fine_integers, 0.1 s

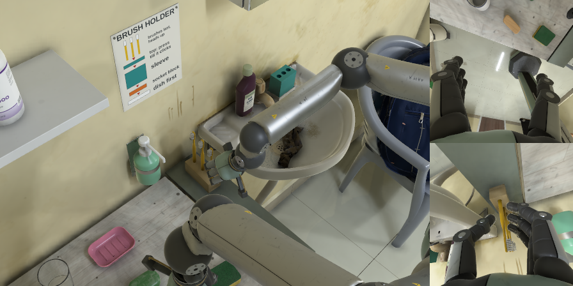R 669 -10 133, 48 -21 -85, 51 86 8, 21, tips 0 -20 145, 23 18 146, 0 18 147, -23 18 146. L 460 447 338, 0 0 -100, 0 -100 0, 126, tips 0 76 145, 23 -74 147, 0 -74 147, -23 -74 147. Base. Camera 233 755 1259, 34 -57 -75, -85 -53 1
66876,-1029,13298,7196,24950,-934,2056,0,-1990,14523,2303,1777,14621,0,1836,14659,-2303,1782,14616,45958,44705,33820,31393,1,-28,12610,0,7574,14486,2303,-7408,14653,0,-7408,14653,-2303,-7408,14653,0,0,0

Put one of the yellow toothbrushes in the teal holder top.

69214,-2259,12412,7160,24910,-994,2090,0,-2020,14540,2303,1811,14632,0,1807,14627,-2303,1817,14627,45980,44720,33805,31407,-1,-20,12610,0,7574,14486,2303,-7410,14652,0,-7410,14652,-2303,-7410,14652,-15,-17,0
